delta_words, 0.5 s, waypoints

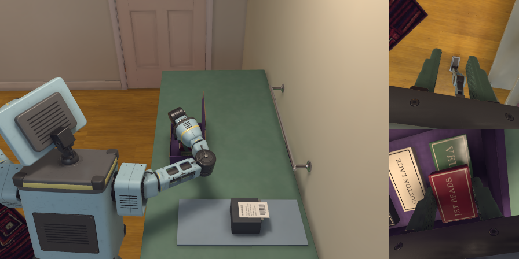R -54 1340 1481, 21 98 1, 1 0 -100, 45. L -772 1291 1540, 2 99 12, 100 -1 -3, 34. Base. Camera 1435, -1 64 77, 100 1 0

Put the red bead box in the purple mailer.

R right 1 down 43 away 1 tipaway 0 close 3 L right 0 B500500500
